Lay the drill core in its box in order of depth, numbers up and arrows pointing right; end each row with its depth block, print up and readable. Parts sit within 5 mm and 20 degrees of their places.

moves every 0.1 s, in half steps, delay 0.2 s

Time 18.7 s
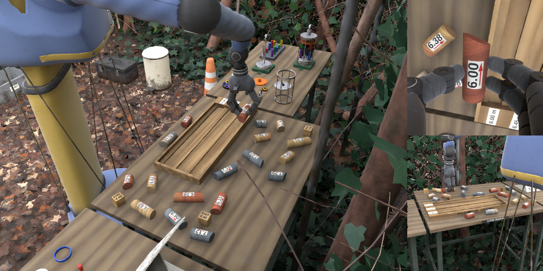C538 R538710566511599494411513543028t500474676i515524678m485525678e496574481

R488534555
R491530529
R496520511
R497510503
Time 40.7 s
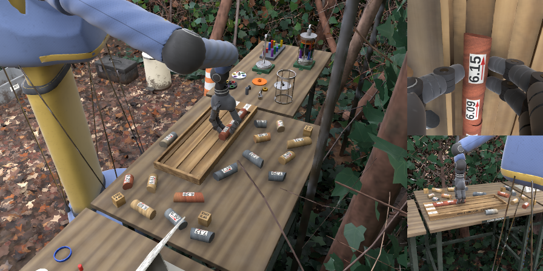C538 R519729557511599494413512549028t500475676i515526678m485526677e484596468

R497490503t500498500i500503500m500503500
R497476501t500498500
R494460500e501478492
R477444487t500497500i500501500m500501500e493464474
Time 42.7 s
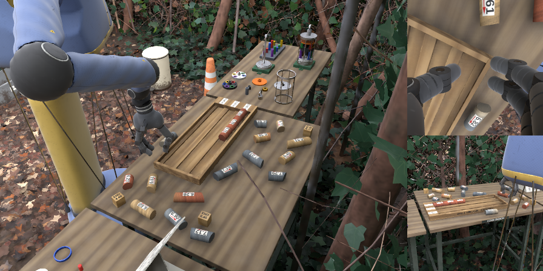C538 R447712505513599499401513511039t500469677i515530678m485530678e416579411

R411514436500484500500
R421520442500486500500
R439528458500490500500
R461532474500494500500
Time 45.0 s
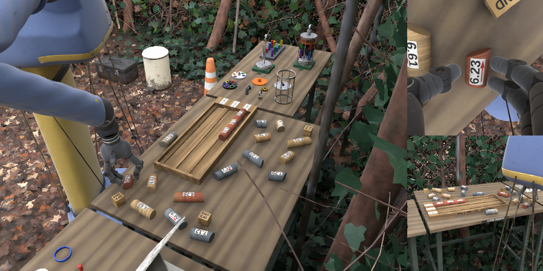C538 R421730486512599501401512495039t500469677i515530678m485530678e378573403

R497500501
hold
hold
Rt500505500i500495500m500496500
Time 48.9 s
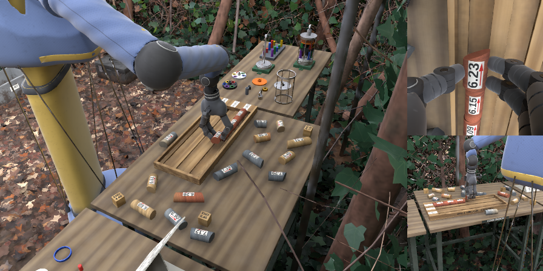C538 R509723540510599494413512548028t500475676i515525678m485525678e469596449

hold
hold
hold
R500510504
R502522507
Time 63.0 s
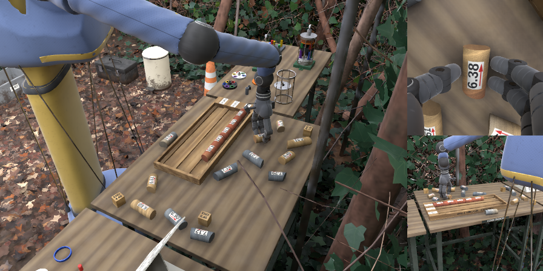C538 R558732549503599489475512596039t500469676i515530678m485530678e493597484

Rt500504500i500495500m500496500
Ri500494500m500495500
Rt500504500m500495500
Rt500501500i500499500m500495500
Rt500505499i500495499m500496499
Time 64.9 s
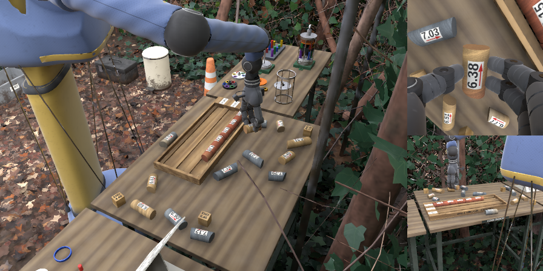C538 R542711539505599488464513592028t500474676i515525678m485525678e486581465

R397498438501460503500e424490413
R399498438499462502500e415506414
R399502438499462502500e407510413
R397508438499462502500e406504422
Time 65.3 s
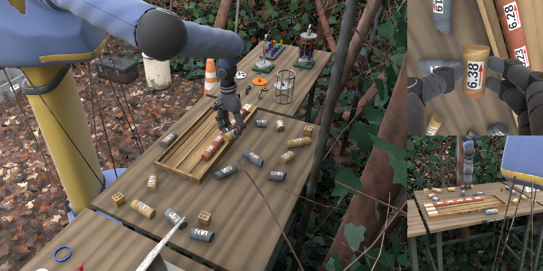C538 R520710524508599490438513577028t500474676i515525678m485525678e471576446

R407516441500466500500e407504430
R417524449500470500500e415506442
R436534461499480502500t500524490
R458540476499490502500m500481493
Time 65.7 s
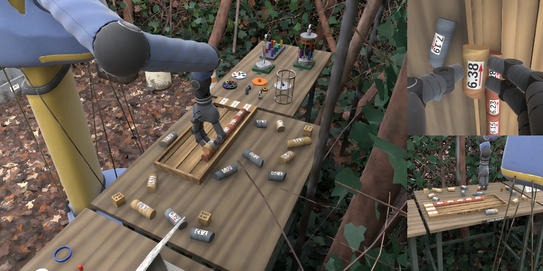C538 R499712511511599493419513557028t500474676i515525678m485525678e450577429

R477538487
R491528496
R496512500
R497500501
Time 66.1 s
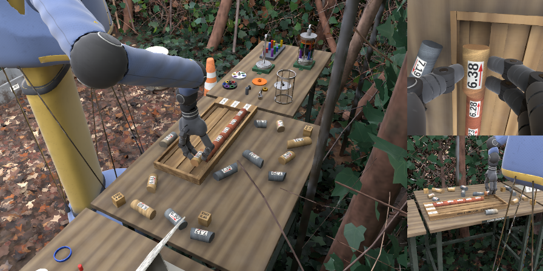C538 R489721504511599494413512548028t500474676i515525678m485525678e442580423

hold
hold
hold
hold
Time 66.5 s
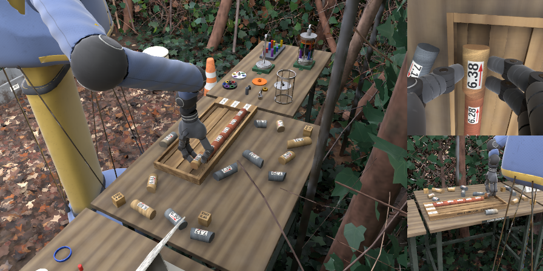C538 R488723504511599494413512549028t500474676i515525678m485525678e441581423

R500496504
hold
hold
hold
R500508504
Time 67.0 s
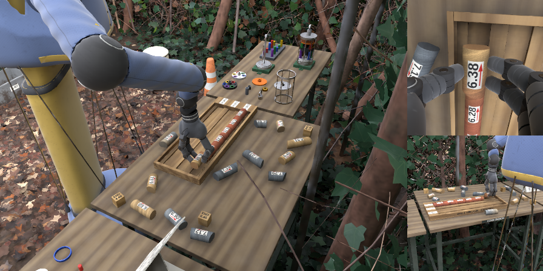C538 R489723504511599494413512549028t500474676i515525678m485525678e442581424

R503520508
R503522510
R503516510
R502508507
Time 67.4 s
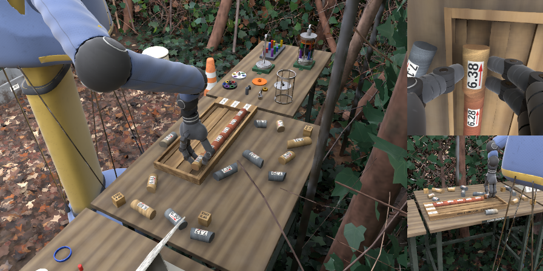C538 R489727505510599494413512548028t500474676i515525678m485525678e443583425

R500502506
hold
hold
hold
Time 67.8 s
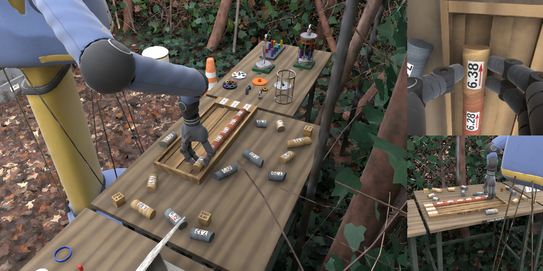C538 R490729506511599494413512549028t500474676i515525678m485525678e445585426

hold
R497498501t500519493i500484495m500485495
R497498503t500506498i500494498m500495498
R497496503t500499500i500501500m500501500
R497490503t500498500i500502500m500502500
R497476503t500497500i500503500m500503500e494488493
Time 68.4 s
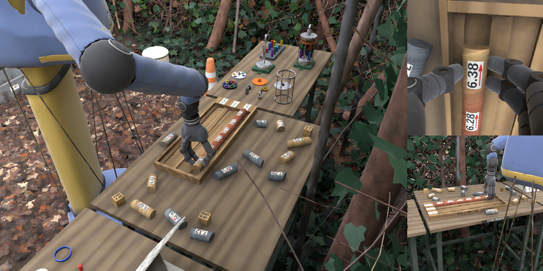C538 R490729506511599494413512549030t500473676i515525678m485525678e445585426

R499460497t500497500i500503500m500503500e489478489
R501444475500496500500i500504500m500503500e467466475
R501434447500488500500e439456458
R503444418499468502500t500499500e415460449
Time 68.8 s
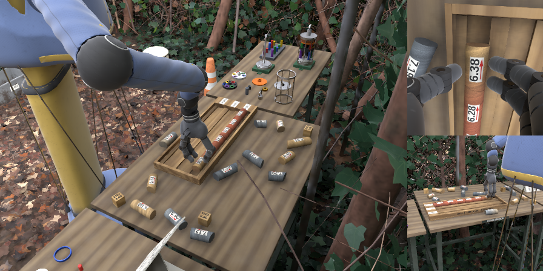C538 R490723505511599494413512548036t500470676i515528679m485528678e444582425

R505462395498448506500e405464447
R507480391498438506500e413472459
R507488398498436506500e427478468
R506494400496434505500e438486477
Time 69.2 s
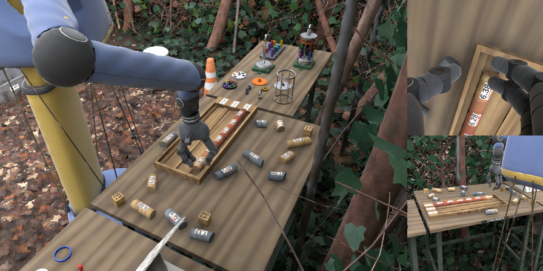C538 R491713486510599497403510521039t500469676i515531679m485530678e427574415

R506496400496432505500e447490482
R506498400494430504500i500499499e456490486
R505504401493430502500
R506510406493428502500
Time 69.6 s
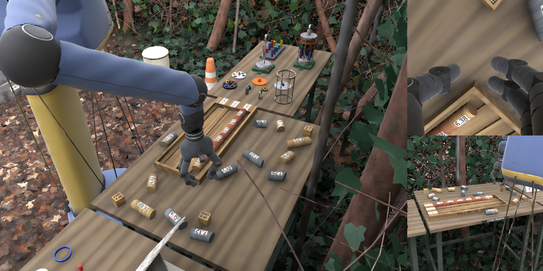C538 R493713463507600499404506471039t500469676i515531678m485530678e413570409

R502516415492426503500
R502522432493426502500
R502524456494440500500
R500522477494458500500e510500502
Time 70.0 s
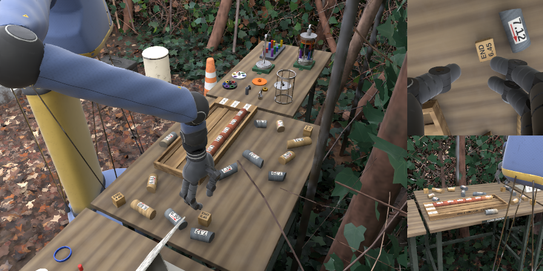C538 R494716443506600498434502425038t500469676i515530678m485530678e407569408

R499512491496476499500
R498502499
hold
hold
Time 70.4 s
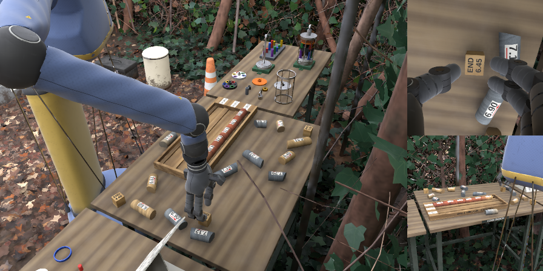C538 R494721438506600497457500410039t500469676i515530678m485530678e407569408

R498508506t500498500i500502500m500502500
R495520507t500497500i500503500m500503500
R496530505
R497534503
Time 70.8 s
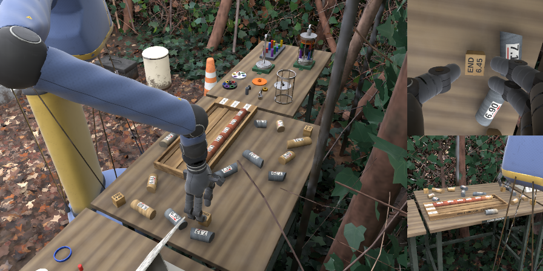C538 R494722439506600497457500410040t500468676i515530678m485531678e407569408

R497528503
R497518501
hold
hold
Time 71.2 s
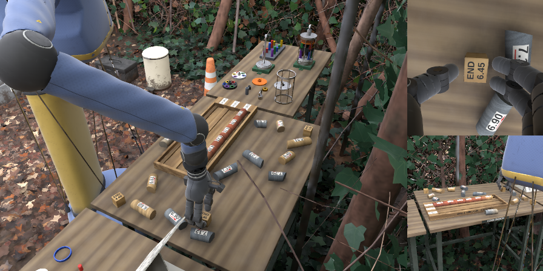C538 R494730439506600497457500410044t500466676i515532678m485533678e411572409

R499496502
hold
Rt500504500i500497500m500495500
Rt500512500i500489500m500488500
Ri500489500m500488500
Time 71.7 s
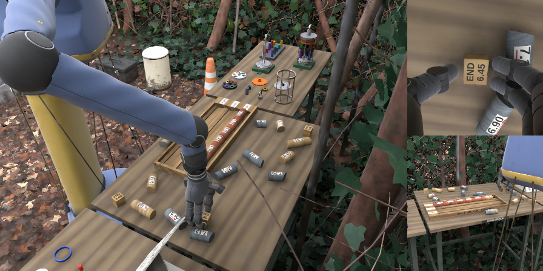C538 R494730439506600497457500410044t500466676i515532678m485533678e411572409

Rt500502499i500498500m500497499
Rt500510496i500493498m500492497
Rt500520492i500486495m500485494
R497494503t500526490i500481493m500480493
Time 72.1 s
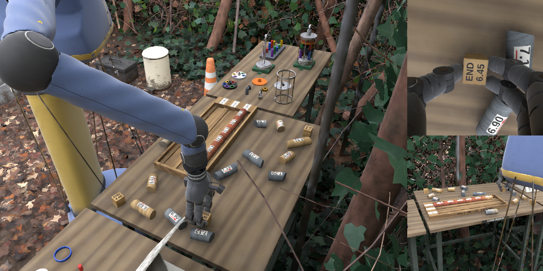C538 R494730439507600497457500410030t500473676i515526678m485525678e411572409

R497478503t500525490i500481493
R499456504t500525489i500479492m500478492
R498430512500502500500
R493416525500508500500
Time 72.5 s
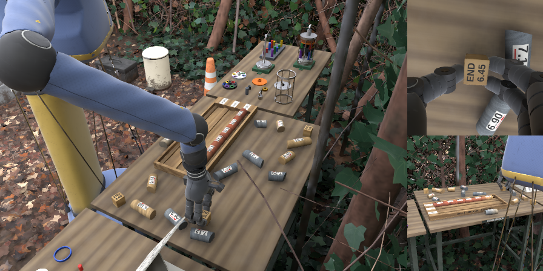C538 R494728439507600497457500410026t500476676i515525678m485524678e410572409

R488424555500532500500
R485442580499556502500e506508502
R486464589499568502500e525516507
R485484584499572502500
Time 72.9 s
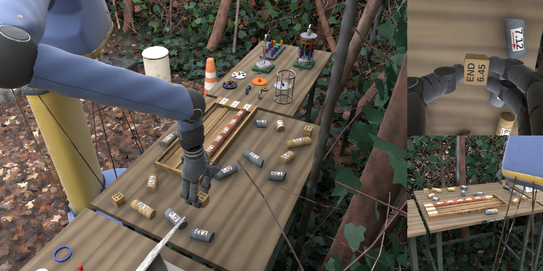C538 R492712447507600496443501418026t500476676i515525677m485524678e404568407

R487492580502572501500
R486496578502572501500
R484498577500572500500
R483502579500572500500
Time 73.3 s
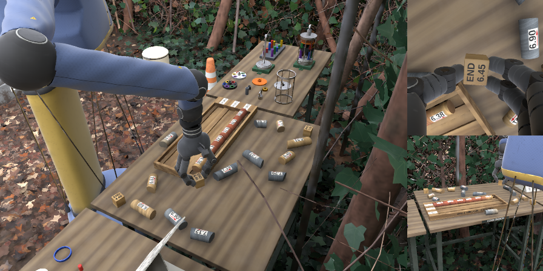C538 R489709465503600494409501459026t500476676i515525677m485524678e411571409

R486506578500572500500e554514521
R486512578502574501500
R485518573502568501500
R487530563500556500500
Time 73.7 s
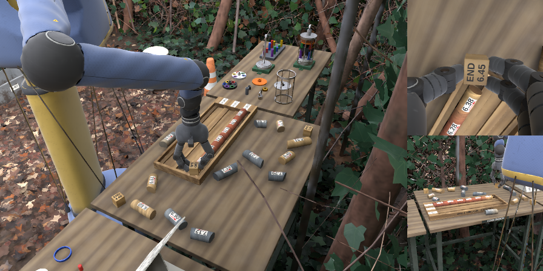C538 R486710481500600493401501513026t500476676i515525677m485524678e422575413

R491538548500540500500
R494536528502520501500
R496524511
hold
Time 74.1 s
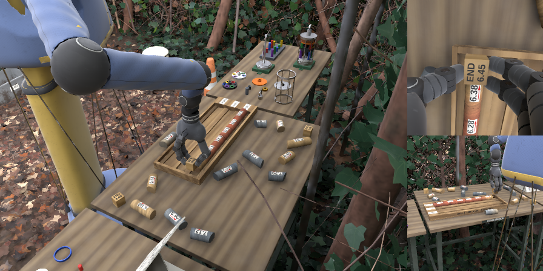C538 R484718493497600494412500548026t500476676i515525677m485524678e433581419

hold
R499496502
hold
R500500504499498502500
R505504508501496503500
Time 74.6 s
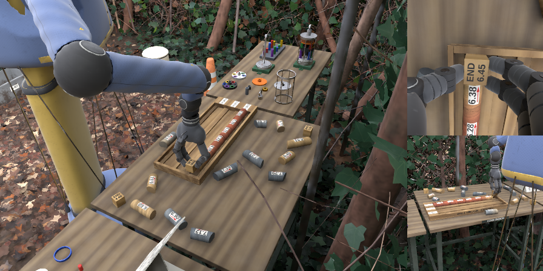C538 R483720494497600494413500549026t500476676i515525677m485524678e433583419

R507506509503496503500
R504506506501498503500
R499508504
R497514501e505502504
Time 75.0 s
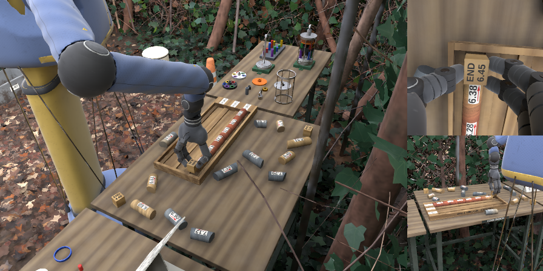C538 R485721495495600495412498547026t500476676i515525677m485524678e435583420

R497518501
R499518502
R497516503
R497508503
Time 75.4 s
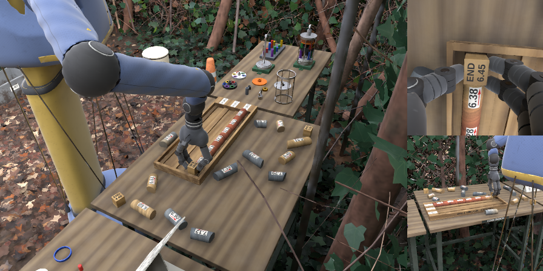C538 R485725495495600495412498547026t500476676i515525677m485524678e437584421

R497502501
hold
R499498502
hold
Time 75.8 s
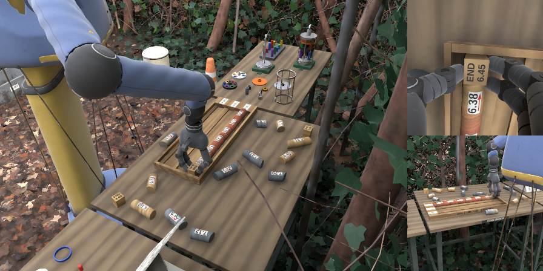C538 R485728495495600495412498547026t500476676i515525677m485524678e437586422

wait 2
R497498501t500515495i500487496m500486496
Rt500503499i500498499m500498499
Rt500499500i500501500m500501500
Rt500498500i500502500m500502500
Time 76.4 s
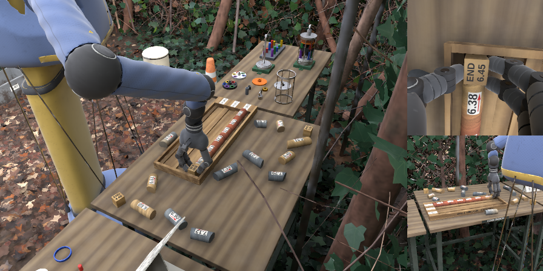C538 R485728495495600495412498547026t500476676i515525678m485524678e437586422

R499492502t500497500i500502500m500502500
R499488502
R501474503
R506460507500502500500t500499500m500501500
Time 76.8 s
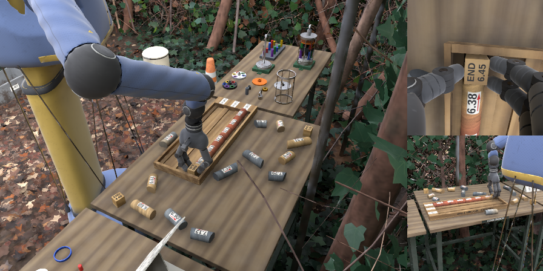C538 R485727495495600495412498547032t500473676i515528678m485527678e437586422

R527450514500508500500t500498500m500501500
R550452521500516500500m500501500
R567462527500534500500t500498501i500501500
R572472529500554500500e544496525
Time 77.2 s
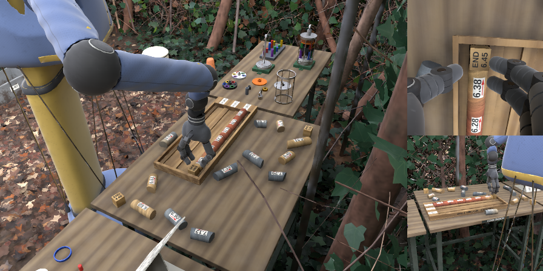C538 R489719497495600496414498550035t500471676i515528678m485528678e438583422

R574480526500574500500e541502526
R574484526501590498500e534508523
R574488526501598496500e531514525
R572490525499598497500e529516524
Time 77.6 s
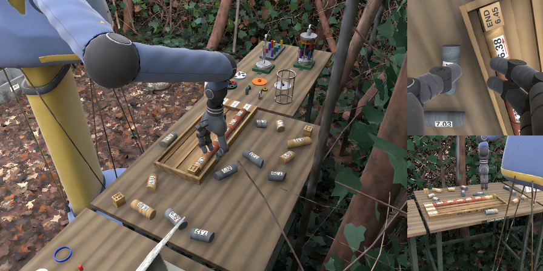C538 R505714502493600499446497584037t500469677i515529678m485529678e447582427

R572492525499600497500e531518527
R573494523499600497500e529518526
R571496522499600497500e530522528
R571496521497600497500e531524531
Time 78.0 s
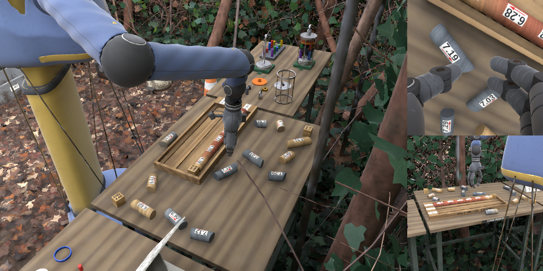C538 R522712508495600503518498598037t500469677i515529678m485529678e454585433

R574496519497600497500e532522534
R576496520497604497500e536524539
R576498518496604499500e539526545
R577498516498604499500e540526547
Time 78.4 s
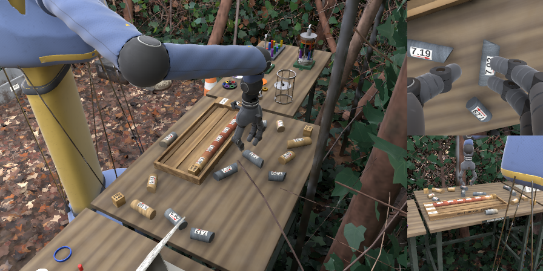C538 R539712512499600503582499558037t500469677i515529678m485529678e462589440

R579496513498606499500e542526552
R579498511496606499500e543526557
R578504508496596499500e543526561
R579510506498584499500e544526566
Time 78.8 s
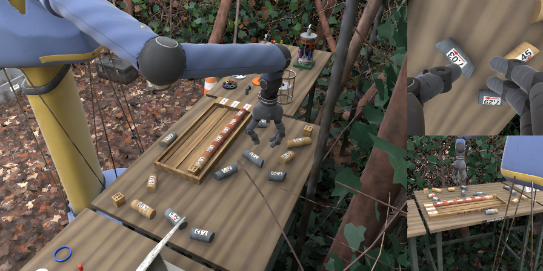C538 R556712515500600502598501482037t500469677i515529678m485529678e471594451

R570520501498568499500
R560532499496548499500
R539534498497526497500
R517530500499510497500
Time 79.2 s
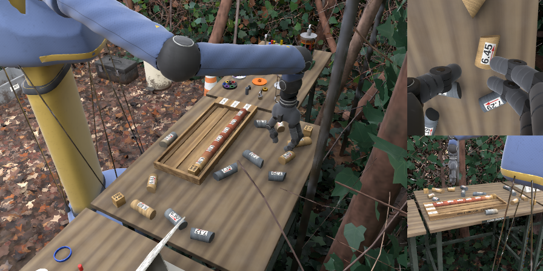C538 R573717515499600501572501430037t500470677i515529678m485529678e480599464

R503518499
R500504500499500497500
hold
hold
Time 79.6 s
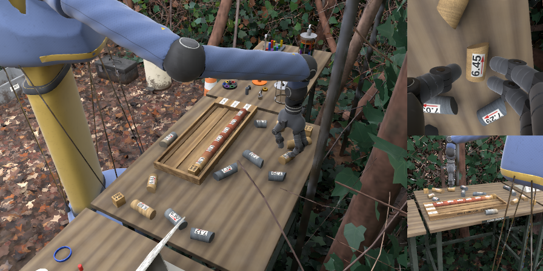C538 R577723515500600500566500425037t500470677i515529678m485529678e483604471

R496506500t500499500i500501500m500502500
R496518499
R496530499500502500500m500501500
R497534501
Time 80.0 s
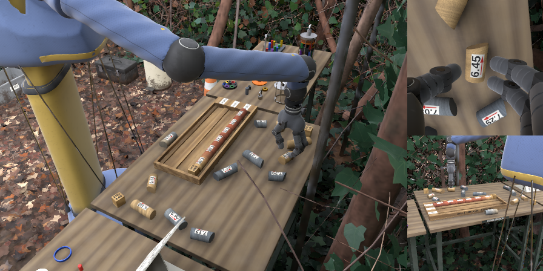C538 R577724515500600500566500425038t500469677i515530678m485529678e483604471

R497528503
R497518503
R497506501
hold
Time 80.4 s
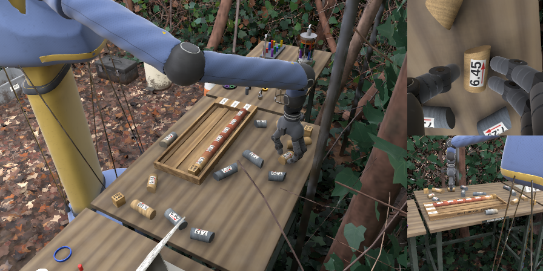C538 R577731514500600500565500424039t500469677i515530678m485530678e483608473

hold
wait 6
Rt500506500i500495500m500495500
hold
Rt500506500m500495500
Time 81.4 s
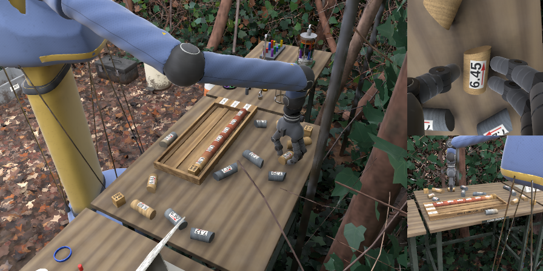C538 R577732514500600500565500424039t500469677i515530678m485530678e483608473

Rt500505498i500497499m500496499
Rt500515494i500489496m500488496
Rt500524490i500481494m500481493
R497486501t500527488i500479493m500478492
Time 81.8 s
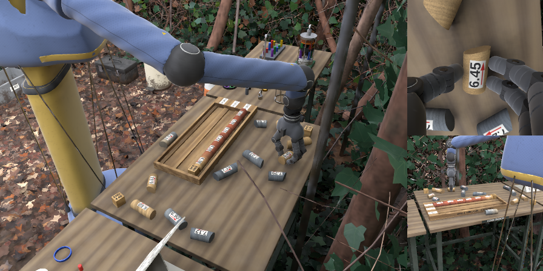C538 R577732514500600500565500424031t500473677i515527678m485527678e483608473

R497468501i500479493m500478492e505484498
R496446505e505474491
R492428510e503470486
R483428521500494500500e504474489
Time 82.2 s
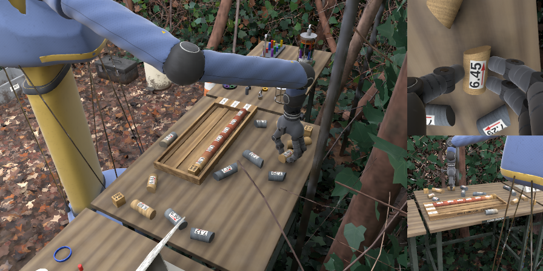C538 R577728514500600500565500424028t500475676i515526678m485526678e483607472

R475438538500484500500e502478490
R467454554499468502500e504484500
R460468562499452502500e506486502
R458476565499434502500e507486505
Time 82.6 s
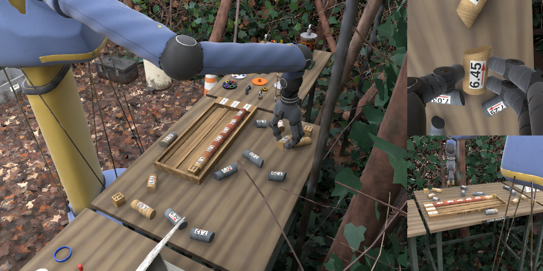C538 R573714520501600500571499430028t500475676i515526678m485526678e482600467

R456484567499416502500e510486508
R457488567501406503500e511486511
R457490567501402503500e513490516
R456492567499402502500e514490518
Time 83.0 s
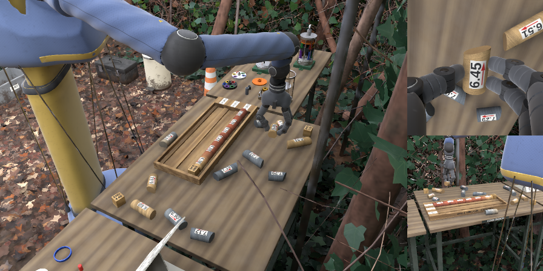C538 R564710534501600499598499478028t500475676i515526678m485526678e483596467

R455496568500402500500e516488519
R455496568500400500500e517486522
R456496567499402502500e520486527
R456496567499400502500e521486529
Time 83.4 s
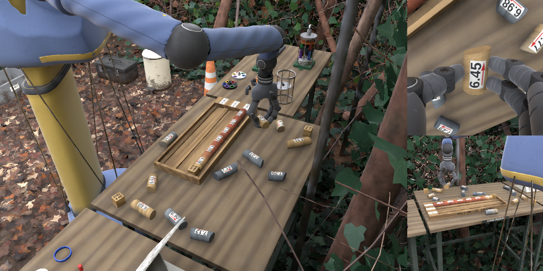C538 R555710548501600500586499550028t500475676i515526678m485526678e486593469

R455498568499400502500e519488529
R456496567500402500500e520488531
R455496568501400503500e521486534
R457496567501402503500e523484536
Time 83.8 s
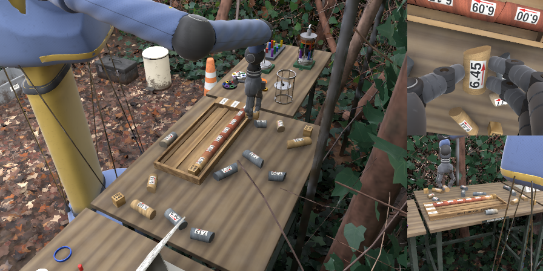C538 R545710563501600499528500596028t500475676i515526678m485526678e490590475

R458498565500402500500
R456504567500404500500
R455504568500410500500
R456510565500426500500
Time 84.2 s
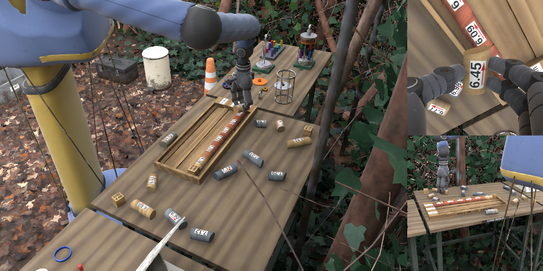C538 R536710577501600500454500589028t500475676i515526678m485526678e495586483

R458516565500442500500e520502550
R461526558500462500500
R469536548500480500500
R475542531500490500500
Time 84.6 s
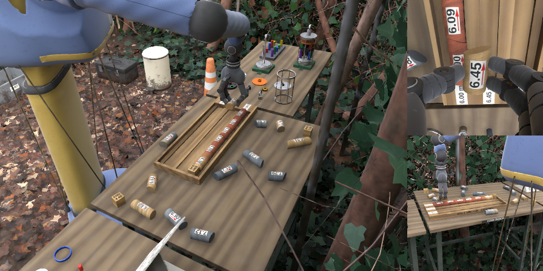C538 R527714591501600500416500554028t500475676i515526678m485526678e500585494

R488534515
R495522507
hold
hold
